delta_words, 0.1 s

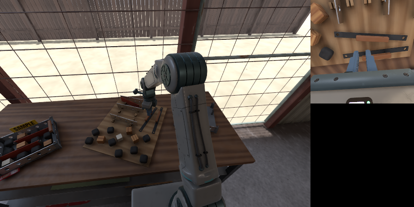R -36 595 561, 0 100 0, 32 0 95, 16. Base. Camera 1564, 0 68 74, 100 0 0

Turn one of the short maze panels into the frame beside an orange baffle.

R left 65 down 3 near 6 cw 1 B500500500
